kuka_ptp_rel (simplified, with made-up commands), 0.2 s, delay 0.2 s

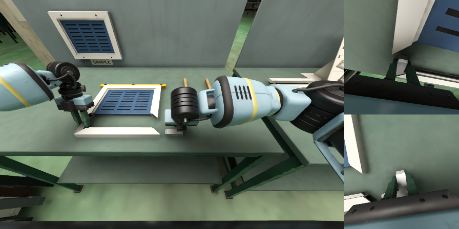R joints 120 20 -93 110 -117 88 92, 513 -32 23, 42 -1 -91, -1 -100 0, 23. L joints 121 51 -95 78 -79 104 28, 519 379 21, -36 1 -93, -1 -100 0, 23. Torso joints 357. Base. Head 0 47. Camera 211 0 407, 68 0 -73, 0 -100 0

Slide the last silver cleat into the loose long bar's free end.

R: PTP_REL {A1 -0.06, A2 -0.42, A3 0.03, A4 -0.26, A5 -0.04, A6 0.08, A7 0.14}
R: GRIP(12.9)
L: GRIP(12.8)
